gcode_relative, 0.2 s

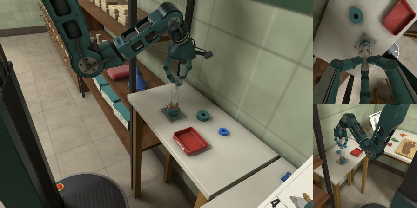R 464 0 160, 0 0 -100, -95 -31 0, 14, tips 0 -15 152, 13 8 153, -13 8 153. Base. Camera 138 -617 558, 30 75 -60, 94 -33 6

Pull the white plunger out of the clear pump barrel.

G91 G1 X0.0 Y0.0 Z0.0 A0.0 B0.0 C0.0 S0.0
M100 (thumb) 0.0 12.5 -3.0
M100 (index) -13.6 -7.6 -4.7
M100 (middle) 13.7 -7.7 -4.7
